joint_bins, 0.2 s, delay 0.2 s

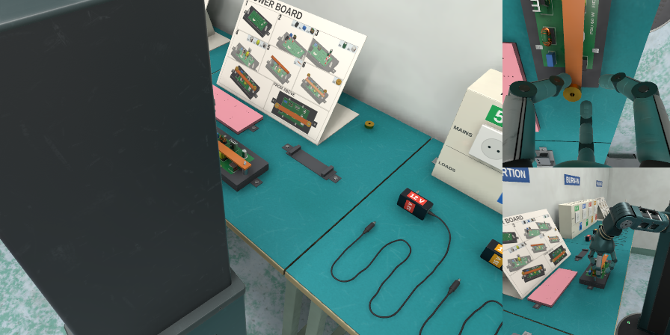R joints 40 13 88 -37 -85 -113, 340 -313 71, 0 0 -100, 34 94 0, 42, tips 0 -32 153, 25 14 152, -25 14 153. Torso joints 828. Base. Camera -426 51 754, 57 -41 -71, -60 -80 -2

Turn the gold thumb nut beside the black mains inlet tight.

134 137 115 130 134 125 69 128 127 128 128 128 128 128 128 128 128 128 128 128
